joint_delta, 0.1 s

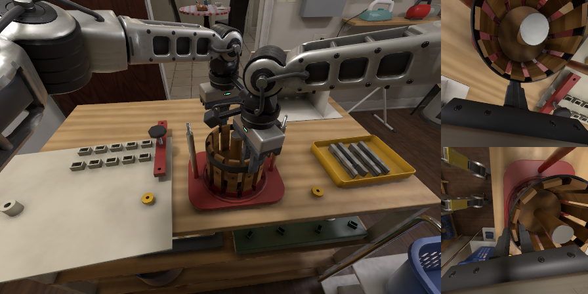R joints 106 20 -107 101 -76 76 -40, 404 -33 140, -1 1 -100, 89 45 -1, 19. L joints 102 8 -110 60 -71 80 77, 546 42 141, 1 1 -100, -46 89 0, 0. Torso joints 475. Base. Head 5 44. Camera 122 8 462, 71 7 -70, 10 -100 0

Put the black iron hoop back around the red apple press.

R498501498503492493504499 L495498501498503500497500 E501500
